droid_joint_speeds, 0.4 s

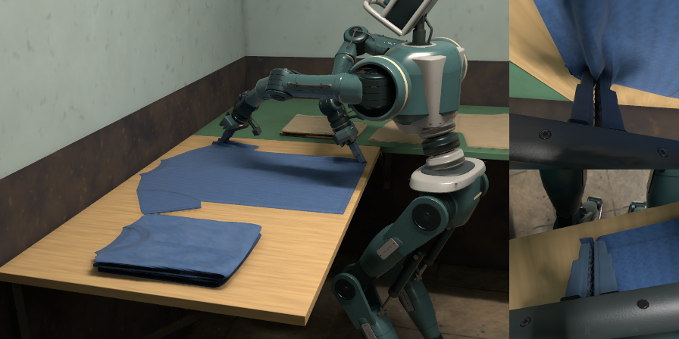R joints 104 -1 -123 109 -52 62 -114, 212 -1 818, -47 -17 -87, -35 94 0, 3. L joints 89 5 -123 44 81 -36 51, 734 87 826, 64 -4 -77, 9 100 1, 4. Torso joints 336. Base. Camera -772 1792 1489, 59 -74 -33, -79 -62 -3

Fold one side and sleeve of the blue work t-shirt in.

[0.01, 0.00, 0.01, 0.00, 0.01, 0.01, 0.00, 1.00, 0.20, 0.21, 0.04, 0.38, -0.21, -0.21, 0.38, 0.95, -0.001, 0.000, 0.000, 0.000]
